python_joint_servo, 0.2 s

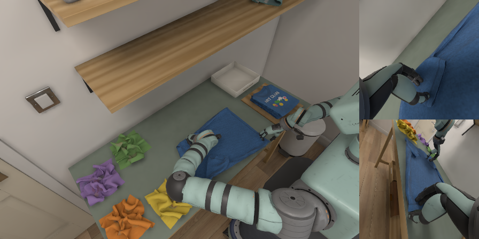R joints 22 65 -46 140 49 -64 48, 332 -159 796, 2 2 -100, 71 70 3, 27, tips 13 19 104, 17 59 105, 3 59 105. L joints 78 52 -88 102 56 -72 109, 550 152 799, 0 0 -100, -100 -4 0, 26, tips 13 -20 104, 17 -59 105, 4 -59 105. Torso joints 217. Base. Camera 127 509 1720, 52 -35 -78, -63 -78 -7
right.servo_j([0.377, 1.142, -0.803, 2.439, 0.847, -1.109, 0.831])
right.gripper.move(0.027)
right.move_thumb(0.013, 0.019, 0.104)
right.move_index(0.017, 0.059, 0.105)
right.move_middle(0.003, 0.059, 0.105)
left.servo_j([1.355, 0.913, -1.542, 1.784, 0.985, -1.255, 1.907])
left.gripper.move(0.026)
left.move_thumb(0.013, -0.020, 0.104)
left.move_index(0.017, -0.059, 0.105)
left.move_middle(0.004, -0.059, 0.105)
torso.move(0.217)
base.move(0.000, 0.000, 0.000)

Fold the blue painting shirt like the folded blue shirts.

right.servo_j([0.365, 1.134, -0.809, 2.426, 0.829, -1.095, 0.820])
right.gripper.move(0.028)
right.move_thumb(0.012, 0.019, 0.104)
left.servo_j([1.344, 0.906, -1.543, 1.775, 0.975, -1.253, 1.914])
left.move_index(0.018, -0.059, 0.105)
